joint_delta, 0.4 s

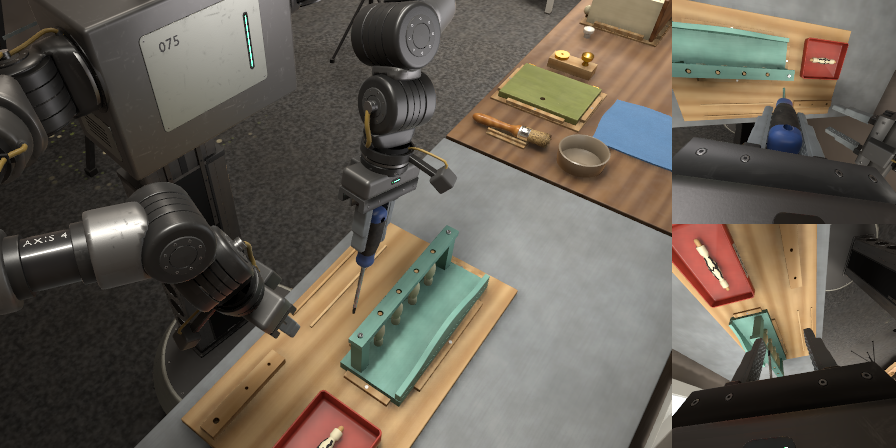R joints 101 42 -101 119 -62 13 73, 456 -172 216, -5 38 -92, -99 -13 0, 54. L joints 115 9 -105 102 -59 18 8, 491 -15 288, 4 -26 -97, -2 -97 26, 32. Torso joints 816. Base. Camera 860 -433 925, -49 47 -74, 71 71 -2

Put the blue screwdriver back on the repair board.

R480457544509565499566500 L427642564645528398893468 B500500500
